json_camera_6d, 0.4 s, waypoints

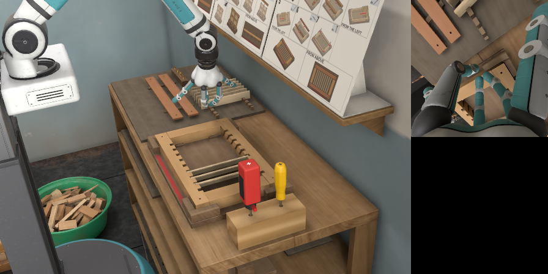R 8 -124 1731, 2 74 67, 35 63 -70, 14, tips 0 -15 146, 111 -36 131, 9 12 146, -9 12 146, -108 -35 133. Base. Camera 882, -8 -86 -50
{"arm": {"position": [0.008, -0.124, 1.731], "rotation": [0.936, -0.253, 0.246, 0.352, 0.626, -0.696], "gripper": 0.014, "thumb": [0.000, -0.015, 0.146], "index": [0.111, -0.036, 0.131], "middle": [0.009, 0.012, 0.146], "ring": [-0.009, 0.012, 0.146], "little": [-0.108, -0.035, 0.133]}, "base": [0.000, 0.000, 0.000]}

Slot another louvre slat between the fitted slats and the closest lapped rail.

{"arm": {"position": [0.006, -0.176, 1.836], "rotation": [0.935, -0.250, 0.251, 0.350, 0.548, -0.760], "gripper": 0.014, "thumb": [0.000, -0.015, 0.146], "index": [0.113, -0.037, 0.129], "middle": [0.009, 0.012, 0.146], "ring": [-0.008, 0.012, 0.146], "little": [-0.113, -0.037, 0.129]}, "base": [0.000, 0.000, 0.000]}
